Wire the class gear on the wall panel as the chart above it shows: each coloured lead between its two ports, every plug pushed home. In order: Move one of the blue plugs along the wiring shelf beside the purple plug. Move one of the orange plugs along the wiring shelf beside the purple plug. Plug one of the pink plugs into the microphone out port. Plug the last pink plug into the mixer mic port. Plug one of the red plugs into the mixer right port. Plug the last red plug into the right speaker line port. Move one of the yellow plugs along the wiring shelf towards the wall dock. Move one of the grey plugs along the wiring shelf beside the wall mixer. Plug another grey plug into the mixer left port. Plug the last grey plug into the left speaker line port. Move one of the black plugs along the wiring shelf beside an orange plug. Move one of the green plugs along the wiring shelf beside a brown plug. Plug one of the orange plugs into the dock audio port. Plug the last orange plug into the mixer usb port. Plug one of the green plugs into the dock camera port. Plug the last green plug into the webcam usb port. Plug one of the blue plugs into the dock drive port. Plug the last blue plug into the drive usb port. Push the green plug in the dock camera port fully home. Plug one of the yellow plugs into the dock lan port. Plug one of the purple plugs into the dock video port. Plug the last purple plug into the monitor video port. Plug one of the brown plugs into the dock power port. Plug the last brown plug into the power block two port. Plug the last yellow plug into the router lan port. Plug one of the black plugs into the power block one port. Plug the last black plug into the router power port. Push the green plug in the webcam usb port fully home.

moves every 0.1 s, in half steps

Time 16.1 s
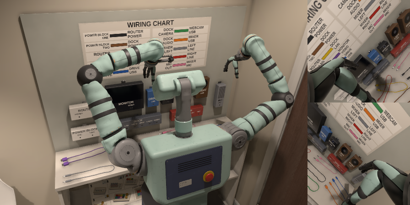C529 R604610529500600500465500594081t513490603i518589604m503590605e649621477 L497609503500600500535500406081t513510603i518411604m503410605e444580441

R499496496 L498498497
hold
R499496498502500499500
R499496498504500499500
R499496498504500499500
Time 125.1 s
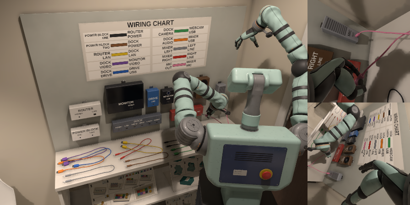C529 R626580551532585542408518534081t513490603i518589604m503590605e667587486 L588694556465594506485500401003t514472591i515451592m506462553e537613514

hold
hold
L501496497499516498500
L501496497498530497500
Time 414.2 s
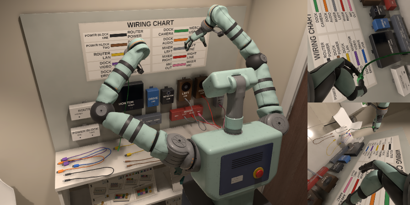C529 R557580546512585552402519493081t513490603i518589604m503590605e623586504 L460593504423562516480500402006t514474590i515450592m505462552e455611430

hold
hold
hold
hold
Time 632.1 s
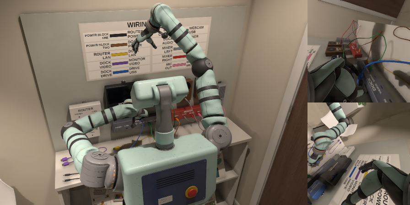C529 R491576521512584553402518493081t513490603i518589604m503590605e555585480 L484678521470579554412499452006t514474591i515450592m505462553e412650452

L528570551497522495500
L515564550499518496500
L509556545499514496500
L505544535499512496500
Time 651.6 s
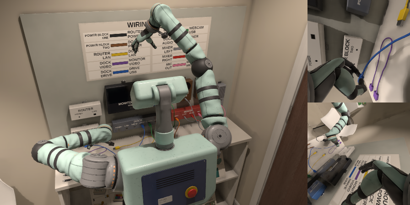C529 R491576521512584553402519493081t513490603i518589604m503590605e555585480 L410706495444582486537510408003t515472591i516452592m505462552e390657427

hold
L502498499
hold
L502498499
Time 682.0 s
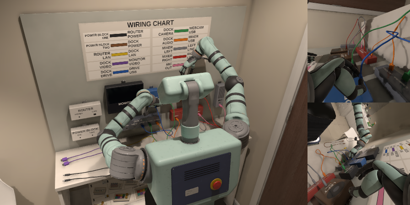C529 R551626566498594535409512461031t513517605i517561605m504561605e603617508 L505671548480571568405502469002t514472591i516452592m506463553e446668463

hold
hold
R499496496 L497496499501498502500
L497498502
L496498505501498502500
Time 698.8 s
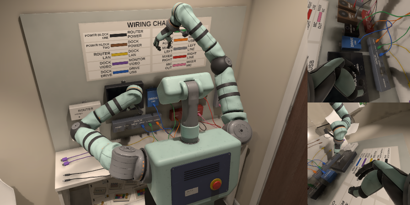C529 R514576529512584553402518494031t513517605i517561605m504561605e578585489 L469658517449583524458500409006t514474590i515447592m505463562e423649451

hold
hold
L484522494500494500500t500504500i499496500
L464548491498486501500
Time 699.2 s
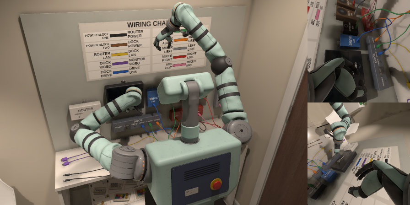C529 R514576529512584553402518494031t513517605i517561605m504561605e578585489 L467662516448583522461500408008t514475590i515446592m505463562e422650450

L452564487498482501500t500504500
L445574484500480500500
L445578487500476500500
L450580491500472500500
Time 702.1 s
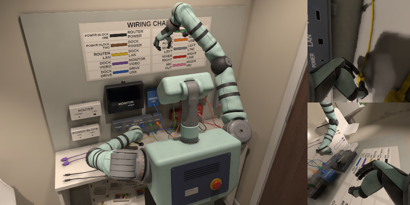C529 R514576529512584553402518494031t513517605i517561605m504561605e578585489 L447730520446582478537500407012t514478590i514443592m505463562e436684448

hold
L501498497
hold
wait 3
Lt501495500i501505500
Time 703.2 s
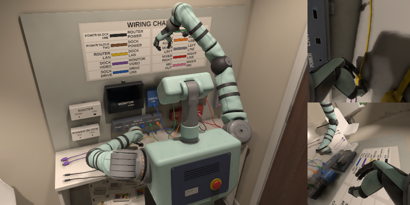C529 R514576529512584553402518494031t513517605i517561605m504561605e578585489 L447731520446582478537500407005t515474591i515449592m505463562e436684447

Lt500499499i501504498
Lt501495497i501507496m500500497
Lt501491495i502510494
hold
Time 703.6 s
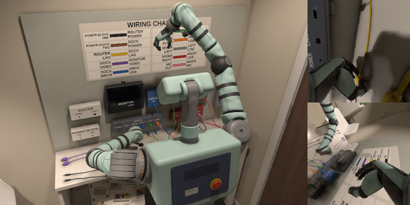C529 R514576529512584553402518494031t513517605i517561605m504561605e578585489 L447731520446582478537500407005t515474590i516450591m506463560e436684447

Lt501490496i502510495m500500497
hold
Lm500500497
Lm500500497
hold
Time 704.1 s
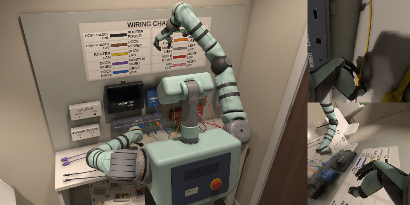C529 R514576529512584553402518494031t513517605i517561605m504561605e578585489 L447731520446582478537500407004t515474590i516450592m506463557e436684447

hold
L502486499m500500498
L502474499t502484492i502515491m500499498
L501462497500502500500t503480488i503519487
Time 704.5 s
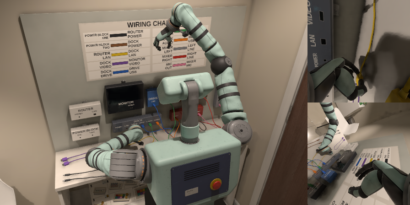C529 R514576529512584553402518494031t513517605i517561605m504561605e578585489 L447728520446582479537500407004t515474590i516451592m506463554e436683448

L498452494500504500500t503479488
L493438483498514501500t503478487i504520486e468474488
L486424473499524503500e448462477
L480416468499530503500t503478486e441456468
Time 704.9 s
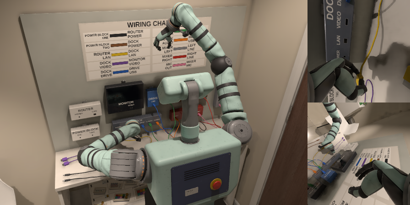C529 R514576529512584553402518494031t513517605i517561605m504561605e578585489 L445713517443581486524500403005t515473591i515450592m506462553e428678444

L476414465498534504500e440450461
L471414464499532506500e442444455
L466416465499528506500
L463416464499524506500
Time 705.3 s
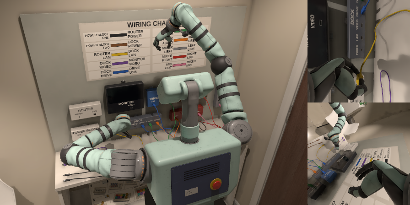C529 R514576529512584553402518494031t513517605i517561605m504561605e578585489 L438695510438579500500501400004t516473591i515450592m506462553e415666434

L459418465499524506500
L457418466499522506500
L456418465499522506500
L456420465502520506500
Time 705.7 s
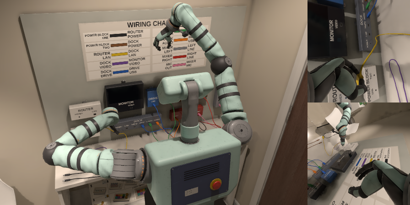C529 R514576529512584553402518494031t513517605i517561605m504561605e578585489 L428678503436576511483500402004t516473591i515450592m506462553e406653420

L455422466502518506500
L453424467500514507500
L450426469501508509500
L448428470501504509500
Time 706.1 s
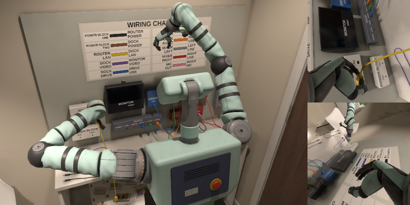C529 R514576529512584553402519494031t513517605i517561605m504561605e578585489 L418664497434573518474500403004t516473591i515450592m506462553e402640405

L445428470502502511500
L445428470502500511500
L445430470502500511500
L444430471502500511500
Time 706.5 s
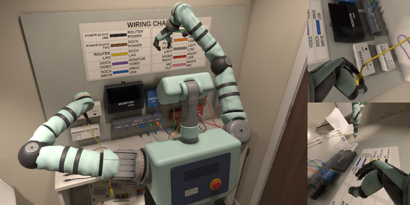C529 R514576529512584553402519494031t513517605i517561605m504561605e578585489 L404647490428566520473500404004t516473591i515450592m506462553e404629392

L444430471504498509500
L444432468502496511500
L441434468502496511500
L440438469504494512500
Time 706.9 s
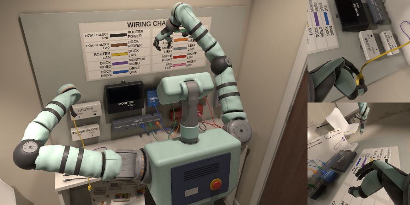C529 R514576529512584553402519494031t513517605i517561605m504561605e578585489 L390632483423560520475500403004t516473591i515450592m506462553e408620382

L440438469504492512500
L438440467504492512500
L438440467502492513500
L446444471501492512500
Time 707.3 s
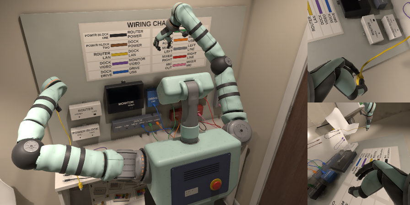C529 R514576529512584553402519494031t513517605i517561605m504561605e578585489 L377621477417554517480500402004t516473591i515450592m506462553e411615377

L458448478502492511500
L477454487503496508500
L494456495502498506500
L503460498502498506500
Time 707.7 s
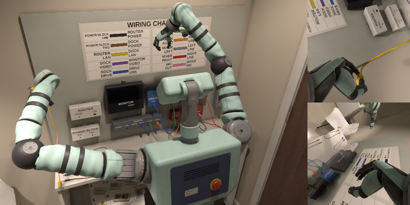C529 R514576529512584553402519494031t513517605i517561605m504561605e578585489 L370611474414549515483500401004t516473591i515450592m506462553e410616379

L504466499500500507500
L504466499502500506500
L503466498501500504500t501478486i505521485
L504466499501500504500
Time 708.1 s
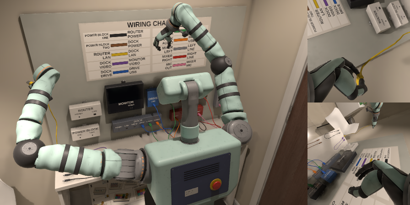C529 R514576529512584553402519494031t513517605i517561605m504561605e578585489 L370603474412545515483500401004t516473591i515450593m506462553e408619383

L504466499502500506500
L503466498
L503466498501498504500
L504468499501498504500
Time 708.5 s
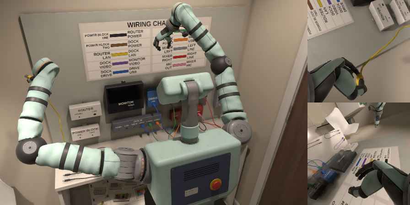C529 R514576529512584553402519494031t513517605i517561605m504561605e578585489 L370596475411542515483500401004t515473591i515450593m506462553e406622389

L504472499501500504500
L503482498
hold
hold
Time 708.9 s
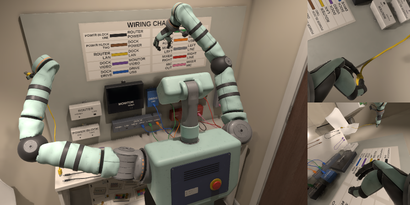C529 R514576529512584553402519494031t513517605i517561605m504561605e578585489 L370594475410541515483500401004t515473591i515450593m506462553e406622392

hold
hold
hold
hold
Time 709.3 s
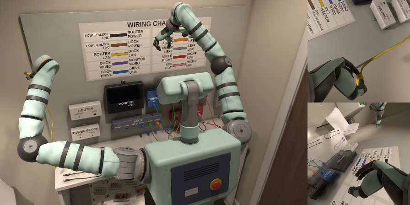C529 R514576529512584553402519494031t513517605i517561605m504561605e578585489 L370594475410541515483500401004t515473591i515450593m506462553e406622392

hold
hold
hold
hold
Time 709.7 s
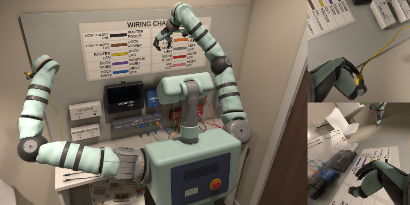C529 R514576529512584553402519494031t513517605i517561605m504561605e578585489 L370594475410541515483500401004t515473591i515450593m506462553e406622392

hold
hold
hold
hold
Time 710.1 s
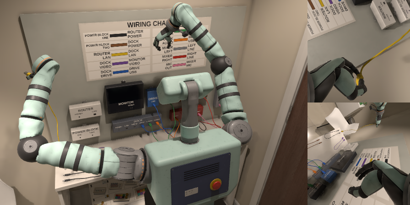C529 R514576529512584553402519494031t513517605i517561605m504561605e578585489 L370594475410541515483500401004t515473591i515450593m506462553e406622392

hold
Li505521483
hold
hold
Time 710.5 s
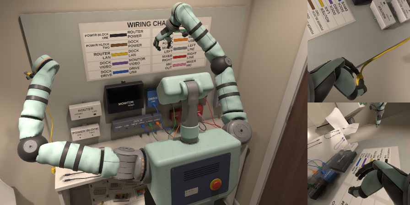C529 R514576529512584553402519494031t513517605i517561605m504561605e578585489 L370594475410541515483500401004t515473591i515450593m506462553e406622392

hold
hold
hold
hold
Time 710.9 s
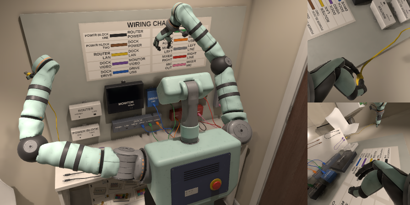C529 R514576529512584553402519494031t513517605i517561605m504561605e578585489 L370594475410541515483500401004t515473591i515450593m506462553e406622392

hold
hold
hold
hold
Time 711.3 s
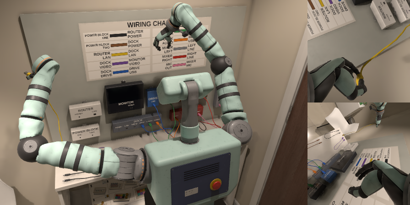C529 R514576529512584553402519494031t513517605i517561605m504561605e578585489 L370594475410541515483500401004t515473591i515450593m506462553e406622392

hold
hold
hold
hold
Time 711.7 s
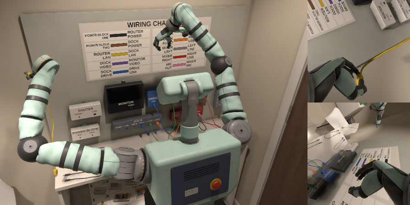C529 R514576529512584553402519494031t513517605i517561605m504561605e578585489 L370594475410541515483500401004t515473591i515450593m506462553e406622392

hold
hold
hold
hold
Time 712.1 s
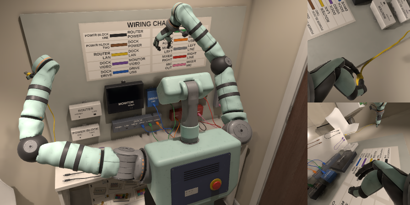C529 R514576529512584553402519494031t513517605i517561605m504561605e578585489 L370594475410541515483500401004t515473591i515450593m506462553e406622392

hold
hold
hold
hold
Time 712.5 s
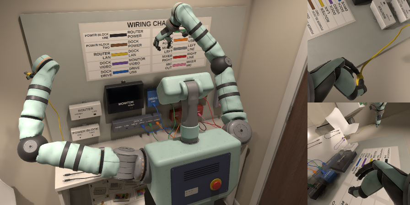C529 R514576529512584553402519494031t513517605i517561605m504561605e578585489 L370594475410541515483500401004t515473591i515450593m506462553e406622392

hold
hold
hold
hold
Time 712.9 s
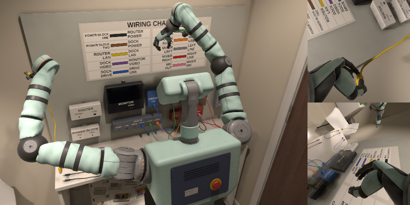C529 R514576529512584553402519494031t513517605i517561605m504561605e578585489 L370594475410541515483500401004t515473591i515450593m506462553e406622392

hold
hold
hold
hold
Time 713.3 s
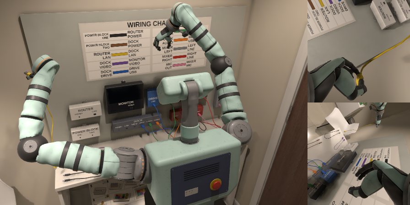C529 R514576529512584553402519494031t513517605i517561605m504561605e578585489 L370594475410541515483500401004t515473591i515450593m506462553e406622392

hold
hold
hold
hold
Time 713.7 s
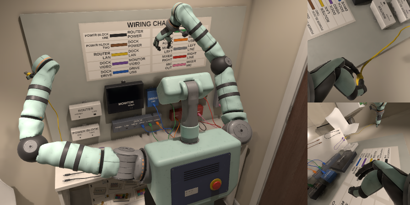C529 R514576529512584553402519494031t513517605i517561605m504561605e578585489 L370594475410541515483500401004t515473591i515450593m506462553e406622392

hold
hold
hold
hold
